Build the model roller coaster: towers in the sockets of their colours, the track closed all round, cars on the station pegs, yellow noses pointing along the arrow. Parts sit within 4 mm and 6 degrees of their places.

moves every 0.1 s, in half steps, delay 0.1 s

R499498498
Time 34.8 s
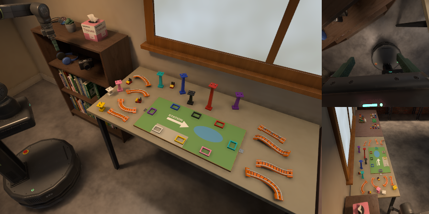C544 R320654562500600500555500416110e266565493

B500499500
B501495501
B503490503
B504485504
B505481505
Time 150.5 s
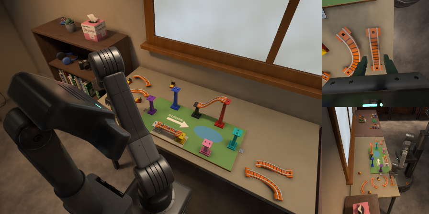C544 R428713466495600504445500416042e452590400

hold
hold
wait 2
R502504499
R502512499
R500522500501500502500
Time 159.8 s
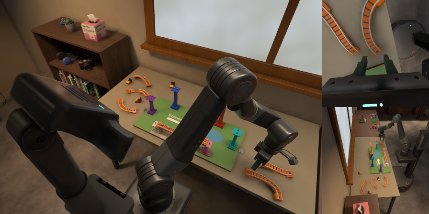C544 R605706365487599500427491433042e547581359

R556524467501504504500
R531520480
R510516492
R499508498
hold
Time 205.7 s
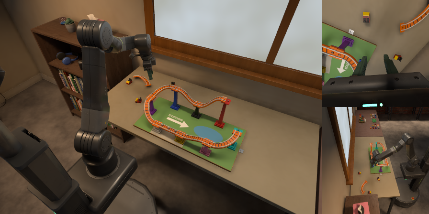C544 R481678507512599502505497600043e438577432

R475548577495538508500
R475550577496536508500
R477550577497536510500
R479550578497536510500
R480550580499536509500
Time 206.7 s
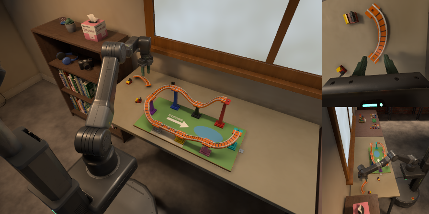C544 R468706551493599492568510573043e441619472

R493526532501508504500
R496518512
R498508501502500499500
hold
hold
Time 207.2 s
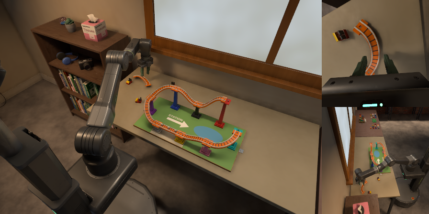C544 R466713559490599493573512568043e441632478

hold
hold
hold
R503496497
hold
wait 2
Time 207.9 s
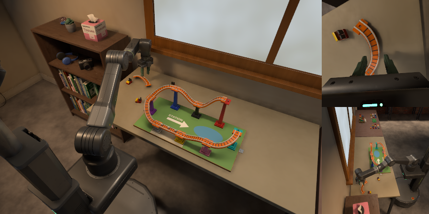C544 R466713559491599494572511568043e441632478

R499504496
R499510496
R499522496501500502500
R496530495
R495536493
R496534495
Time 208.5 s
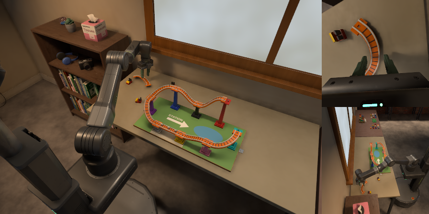C544 R466717559490599494572512568043e441633478

R497526497
R499514496500500500460
R499506496500500500460
R501502497501500502460
R499500498
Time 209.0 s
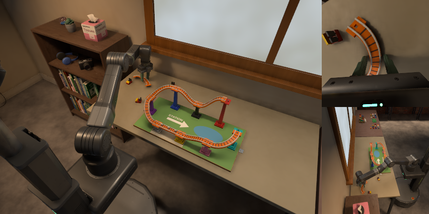C544 R465724558490599493572512568043e441636479

R501500497502500499490
R499500496502500499490
R501500496500500500490
hold
hold
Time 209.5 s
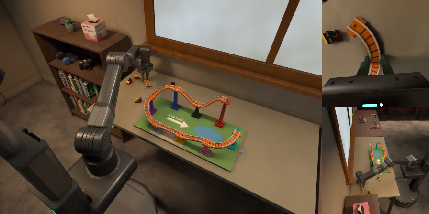C544 R465724558490599494572512568029e441635479

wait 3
R500490500
R501482497
R505474492
R514470484
R530456470
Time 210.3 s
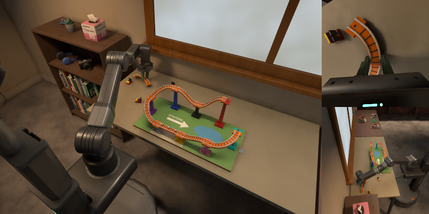C544 R465722558490599494572512568029e441633478

R541442455
R552430445
R555426442
R559426440
R559428438500502500500
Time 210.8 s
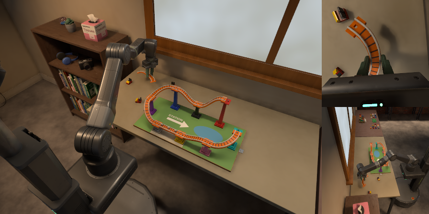C544 R477706547489599494572511568029e447617469

R559430438503506501500
R559432438504508501500
R560434438507508502500
R562436437510510503500
R564440435510512503500
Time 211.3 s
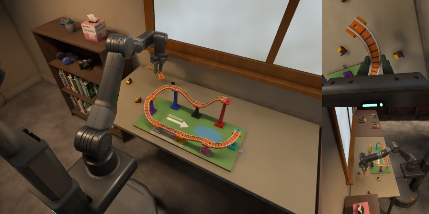C544 R493687530488599499576510565029e453600455

R563446433509510501500
R564450430509510501500
R567454427509510501500
R569460426509512501500
R566466425510512503500
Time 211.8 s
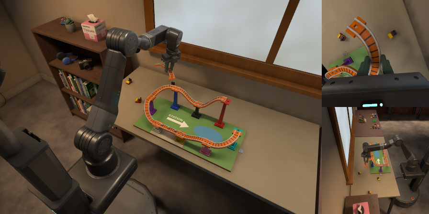C544 R508674514487599508581506558029e460588439

R568470424510510503500
R568472422509510501500
R568474422509510501500
R567474421511512500500
R569476420511512500500
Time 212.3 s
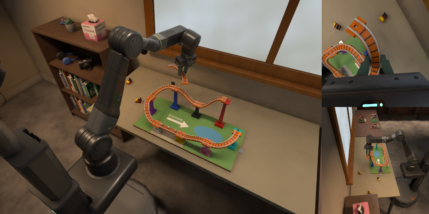C544 R527666494486597518587503550029e466582425

R567478421509510501500
R567480421509510501500
R568480422511510500500
R570480422511512500500
R569484420511512500500
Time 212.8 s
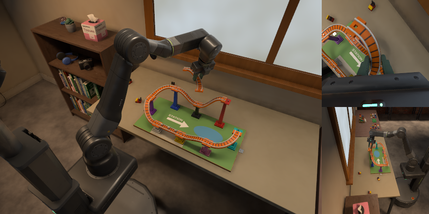C544 R548660470488594531592499540029e473581413

R570490422511510500500
R572494423511510500500
R573500425511512500500
R573508427511512500500
R574516429510510498500
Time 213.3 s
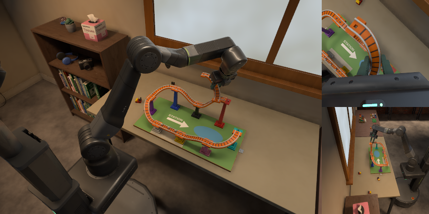C544 R568658449491591541595496530029e484584403

R575526430510510498500
R574536435508510499500
R570546441508510499500
R560556453
R546562462504504499500
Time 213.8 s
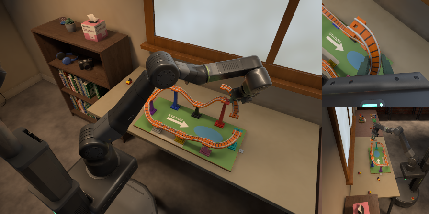C544 R589667431495587550598494520029e500595395

R525552480
R507534491
R497514499
hold
hold
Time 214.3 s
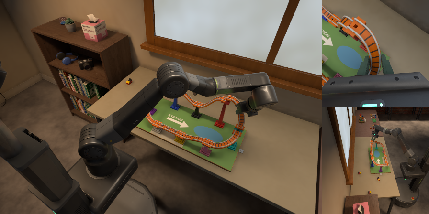C544 R596678425496586551598493518029e507603393

hold
hold
hold
R494498502
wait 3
R496502499
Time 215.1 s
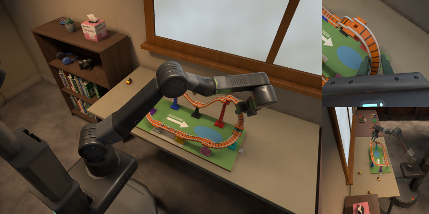C544 R595679426496586551598493518029e507603393

R495506498499500498500
R497512497
R497514499
R497514499
R497510499
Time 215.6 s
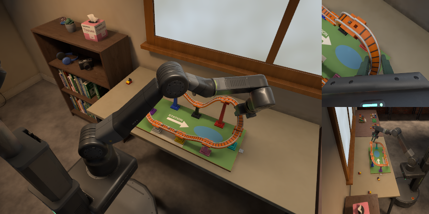C544 R595681426497586551598493518029e507603393

R497510499499500498500
R498514501
R499512503499500496500
R499512503498500494500
hold
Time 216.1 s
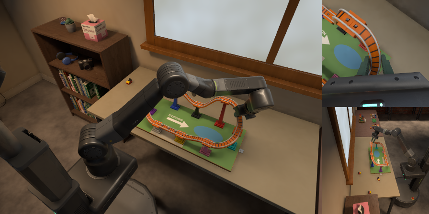C544 R595684426497586550598492519029e508603394

hold
R498506501499500498500
R496500499500500500514
R496498499
R496496499
hold
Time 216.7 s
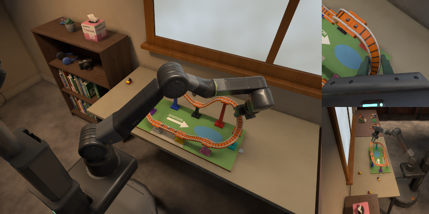C544 R595684426497586550598493519029e507603394

R499494498
R499486492
R497472486
R486450479499502498500
R471434479497506499500
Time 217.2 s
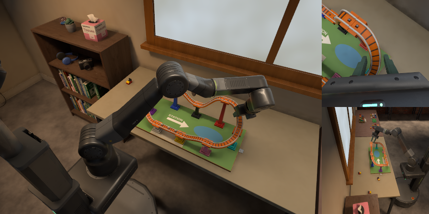C544 R595681424497586550598492518043e507602393

R448428491496512499500
R430432506492520501500
R418446521488528502500
R413462531488532502500
R415480541486534503500
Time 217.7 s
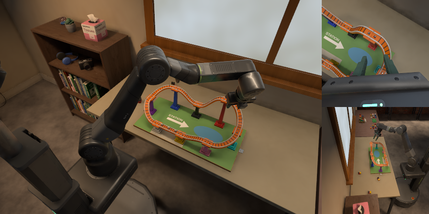C544 R583665423504589546599492507043e488585392

R416492545487534505500
R416502550487534505500
R417508551488534507500
R418512555488534507500
R422516554488534509500
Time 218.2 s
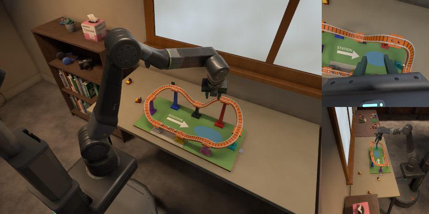C544 R558663437514594531596495473043e466573397

R420516555488534509500
R419516553489534510500
R417518553489534510500
R417516553489534510500
R415514552490534512500
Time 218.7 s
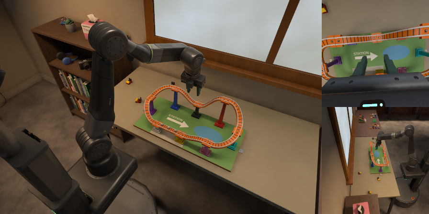C544 R537668452513598515583498444043e455570403

R415512552490534512500
R415512552491534512500
R414512550491534512500
R414512550492534513500
R414512550494534513500
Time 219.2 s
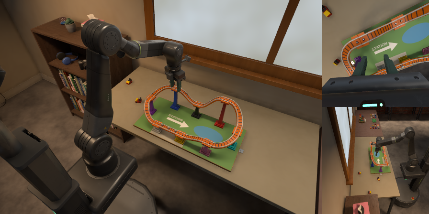C544 R514671466506600503561498421043e449570410

R412514551494534513500
R412516551495534515500
R414522550497534514500
R417526551497534514500
R418534551497534514500
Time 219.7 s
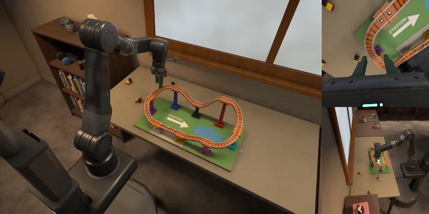C544 R491676481494600497533499406043e445572419

R420542550498534513500
R426552544501534515500
R433562539501534515500
R441576532500532513500
R448584527502528512500
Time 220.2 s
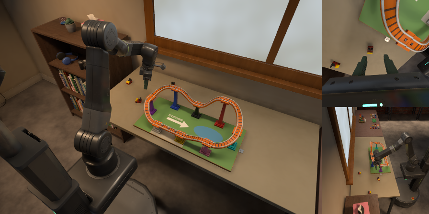C544 R471689494481598499502499400043e442577430

R457586518503522509500
R469580509502514506500
R480560503
R490536502
R496516499502500499500
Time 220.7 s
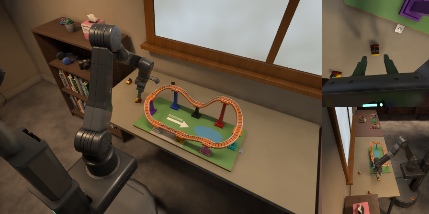C544 R460711499474597503484499401043e443585442

hold
hold
hold
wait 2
R503500497
hold
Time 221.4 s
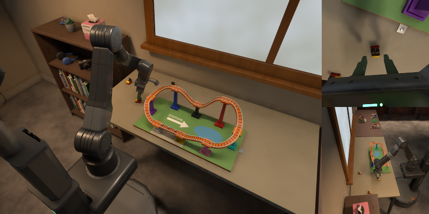C544 R460713499474597504484500401043e443586443

hold
R499498498
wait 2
R497504499
R496510499
R494522500
R491530499
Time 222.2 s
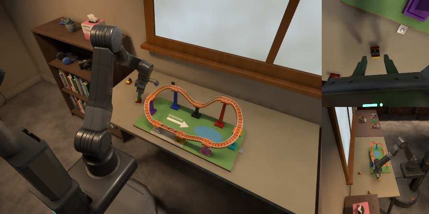C544 R460714499474597504484500401043e443587444

R491534499
R491532499
R493526498
R496516499502500499460
R497508499500500500460
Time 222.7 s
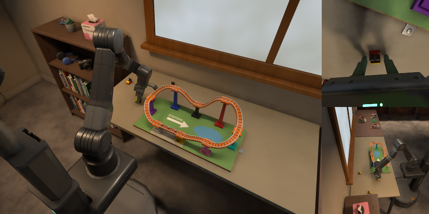C544 R458723499474597504484500401043e444591449

R497502499500500500460
R499500498500500500460
R499498498
hold
hold
hold
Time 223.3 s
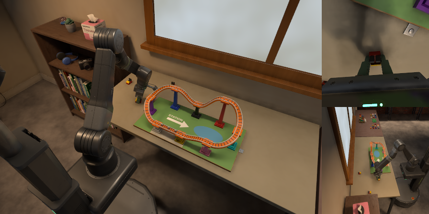C544 R457724499474597504484500401026e444592450

hold
R499486498
R501468497500498500500
R505442490500490500500
R509424484500480500500
R511424479500472500500
R513436476500466500500
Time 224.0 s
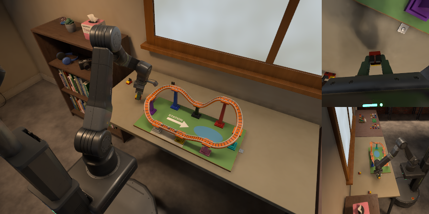C544 R458715498474597503490500401026e442586443

R515444476500462500500
R515448476501462502500
R516450473500462500500
R518452472500462500500
R517452470500462500500
